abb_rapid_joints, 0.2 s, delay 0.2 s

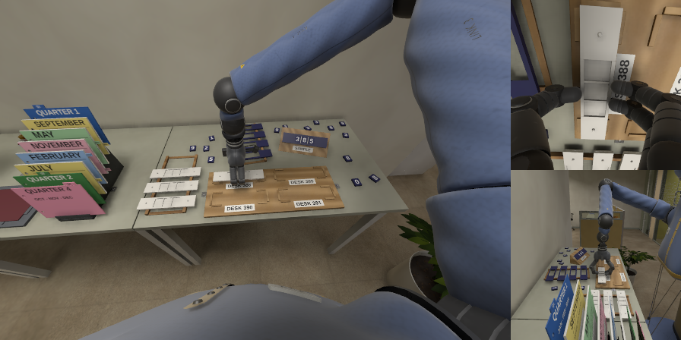R joints 113 10 -119 118 -58 10 10, 590 76 31, -1 1 -100, -100 -8 1, 41, tips 0 -32 159, 15 31 160, -15 31 160. Torso joints 575. Base. Head 1 50. Camera 133 -2 606, 64 1 -76, 1 -100 0
MoveAbsJ [113.3,9.7,-118.7,117.6,-57.9,9.7,10.0], vmax, fine, tool0;
g_MoveTo 40.5;
Set_thumb [0.0,-32.3,158.7];
Set_index [15.2,30.6,160.0];
Set_middle [-15.2,30.8,159.8];
Set_torso [574.9];
Set_base [0.0,0.0,0.0];
Set_head [0.6,49.6];

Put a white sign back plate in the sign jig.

MoveAbsJ [112.4,9.6,-119.2,117.3,-57.7,8.9,9.7], vmax, fine, tool0;
g_MoveTo 25.6;
Set_thumb [0.0,-25.5,155.8];
Set_index [15.2,24.7,158.0];
Set_middle [-15.2,25.8,157.8];
